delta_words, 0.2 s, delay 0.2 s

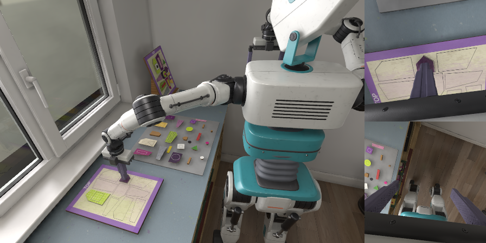R 385 439 999, 0 100 0, 99 0 -14, 128. L -306 793 661, 0 100 0, 95 0 -31, 0. Base. Camera 1590, -2 59 81, 100 4 0

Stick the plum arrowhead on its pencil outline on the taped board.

L down 6 tipaway 0 B500500500
